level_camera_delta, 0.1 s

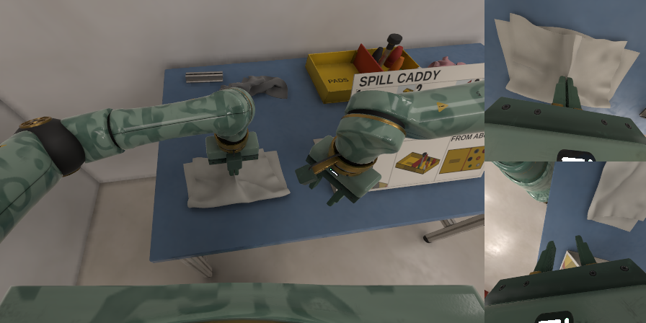R 172 426 198, 0 100 -1, -62 0 79, 39. L -22 491 290, 0 100 0, 99 0 14, 2. Base. Head 0 57. Camera 542, 0 84 54, 100 0 0

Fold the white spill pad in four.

R500500500 L500518496500500500498 B500500500
